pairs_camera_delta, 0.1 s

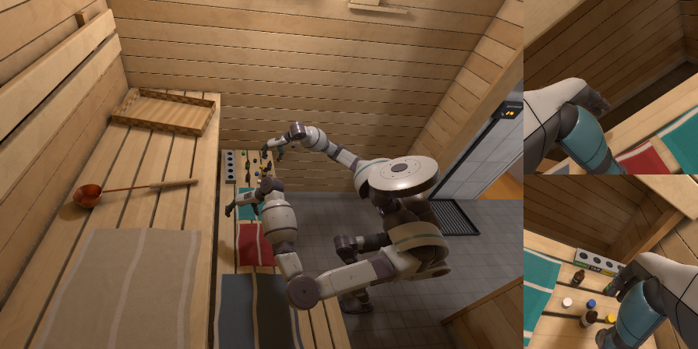R 65 -106 1638, -11 71 70, -96 -25 10, 60, tips 21 17 153, 30 98 154, 6 98 154. L -94 191 1321, -11 71 69, 99 5 10, 119, tips 22 14 152, 30 -130 154, 6 -130 154. Base. Camera 1230, 11 -71 -69

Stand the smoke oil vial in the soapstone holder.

R: position x=-20 y=+9 z=+18 rotation rx=+0.0 ry=+0.0 rz=+0.1 thumb thumb_x=+1 thumb_y=+0 thumb_z=+0 index index_x=+0 index_y=+0 index_z=+0 middle middle_x=+0 middle_y=+0 middle_z=+0 | L: position x=+0 y=+0 z=+0
